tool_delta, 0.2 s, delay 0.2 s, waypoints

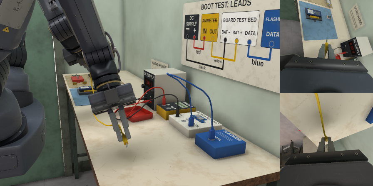R -40 268 585, 31 85 -43, 95 -25 18, 9. L -186 160 968, 22 67 71, 94 -35 5, 9. Base. Camera 341, 0 26 97, 100 0 0

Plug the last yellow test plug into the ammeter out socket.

R530519477493520525491 L521558461487486469491 B500500500
